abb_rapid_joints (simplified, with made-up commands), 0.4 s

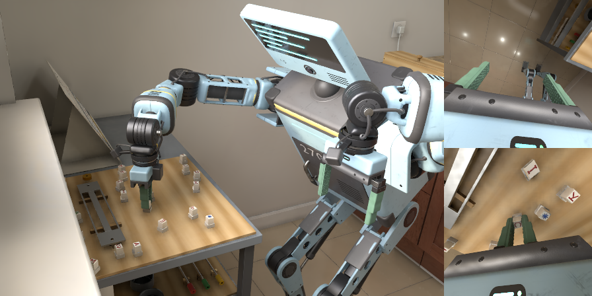R joints 134 25 -102 73 -79 84 -91, 628 -159 39, 0 1 -100, -67 -74 -1, 17. L joints 16 127 39 112 128 -90 41, 421 323 229, 0 0 -100, 0 -100 0, 110. Torso joints 286. Base. Camera 1058 786 697, -52 -73 -43, -82 57 3
T_ROB_R: MoveAbsJ [134.4,24.5,-102.5,72.6,-78.8,84.3,-91.4], v10, fine, tool0;
T_ROB_R: g_MoveTo 16.9;
T_ROB_L: MoveAbsJ [16.5,127.0,38.9,112.5,128.2,-89.9,41.0], v10, fine, tool0;
T_ROB_L: g_MoveTo 110.0;
Set_torso [286.4];
Set_base [0.0,0.0,0.0];

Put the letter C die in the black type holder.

T_ROB_R: MoveAbsJ [134.8,24.5,-102.3,72.4,-78.6,84.7,-91.6], v10, fine, tool0;
T_ROB_R: g_MoveTo 0.0;
Set_base [0.0,-0.2,0.0];
